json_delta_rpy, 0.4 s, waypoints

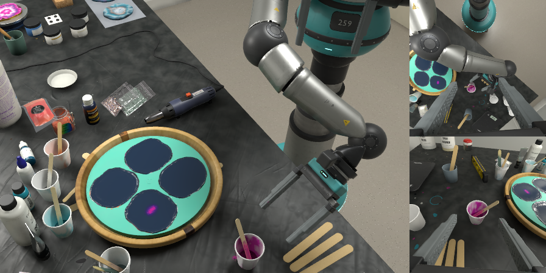R 553 -65 109, 56 -57 -60, -72 -70 0, 80. L 398 -50 429, 0 0 -100, 0 100 0, 80. Camera 1021 -92 825, -66 -18 -73, -27 96 0

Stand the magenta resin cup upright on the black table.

{"right": {"position": {"x": -5.2, "y": 5.6, "z": 16.6}, "rotation": {"roll": -0.1, "pitch": 0.2, "yaw": -0.3}}, "left": {"position": {"x": 0.1, "y": -0.1, "z": 0.0}}}
